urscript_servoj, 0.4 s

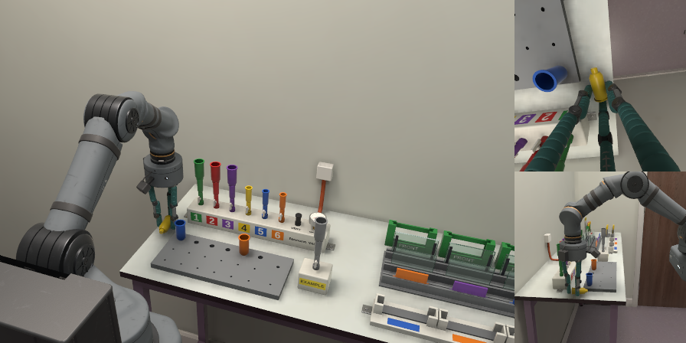R joints -65 61 48 77 -17 64 -49, 573 176 843, 0 0 -100, -58 81 0, 31. Torso joints 701. Base. Camera -390 -394 1641, 82 27 -50, 32 -95 2
servoj([-1.1366, 1.0640, 0.8391, 1.3438, -0.2994, 1.1247, -0.8563])
rq_move(193)
set_torso([0.701])
set_base([0.000, 0.000, 0.0000])

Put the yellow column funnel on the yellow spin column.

servoj([-1.0948, 1.0317, 0.7117, 1.3420, -0.3514, 1.2786, -0.8191])
rq_move(220)
